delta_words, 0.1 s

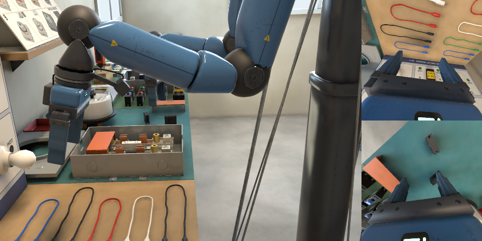R -103 398 1313, 0 100 -1, -36 -1 -93, 72. L -229 273 618, -24 97 -5, 2 -5 -100, 94. Base. Camera 475, -1 35 94, 100 3 0

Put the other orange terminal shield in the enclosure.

R right 18 down 6 away 48 ccw 9 L right 0 tipaway 0 B500500500
